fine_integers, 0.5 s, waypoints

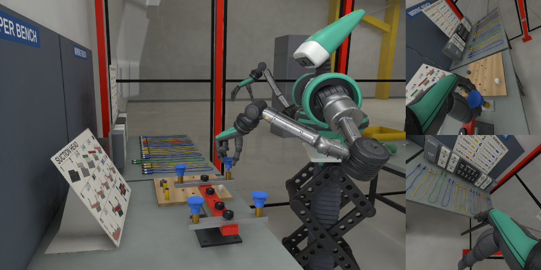R 377 -481 304, 0 0 -100, 100 0 0, 96, tips 15 -12 123, 21 106 124, 4 106 125, -13 107 122, -28 104 102. L 375 337 163, 7 0 -100, -80 60 -5, 27, tips 16 -26 124, 24 -69 125, 7 -67 125, -10 -43 56, -22 -42 51. Base. Camera 279 1348 463, 18 -96 -20, -98 -18 1
37666,-48060,30381,22132,22227,-20,9600,1497,-1205,12306,2111,10567,12423,396,10634,12532,-1253,10670,12162,-2814,10436,10223,37490,33689,16317,-13758,27543,-464,2666,1642,-2621,12379,2380,-6885,12517,657,-6689,12462,-1017,-4291,5597,-2182,-4160,5104,0,0,0

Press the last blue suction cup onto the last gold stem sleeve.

37664,-48057,30385,22130,22226,-20,9600,1492,-1200,12307,2112,10562,12425,393,10631,12533,-1256,10665,12164,-2816,10434,10224,37508,33843,15677,-13755,27538,-466,1216,1828,-4431,11872,2264,-5804,12244,589,-5948,12157,-1032,-4320,5587,-2138,-4159,5094,-23,9,3
